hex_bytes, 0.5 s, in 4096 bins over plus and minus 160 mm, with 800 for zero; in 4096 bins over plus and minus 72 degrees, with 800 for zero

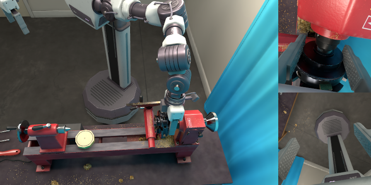R -502 555 717, 0 100 0, -75 0 66, 104. L 137 706 328, 0 97 -23, 6 -23 -97, 66. Camera 987, 2 83 56, 100 -3 0

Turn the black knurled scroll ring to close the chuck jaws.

7FB8007FC8008008000007FD7FA80683D7FA7FE755
